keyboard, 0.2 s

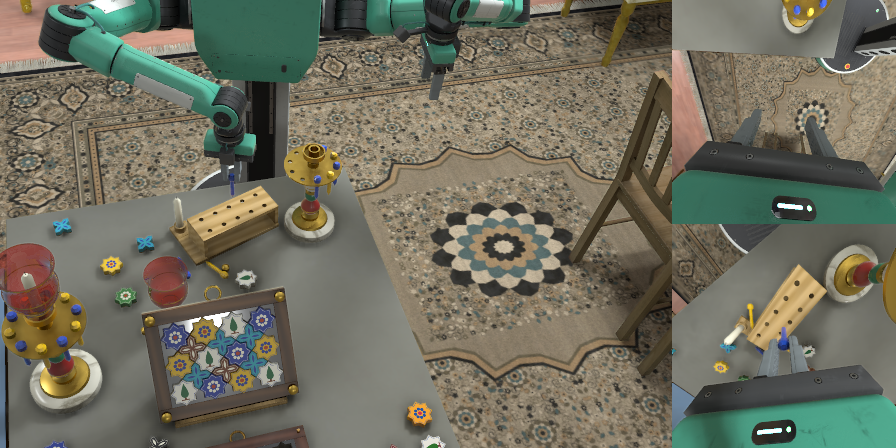R -156 1288 1270, 0 100 1, 99 0 -11, 16. L 282 1039 1338, 0 100 -1, -15 1 99, 65. Base. Camera 2298, 5 75 66, 100 -7 0

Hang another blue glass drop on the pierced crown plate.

R> d28 r31 w25 q2 x16 L> a1
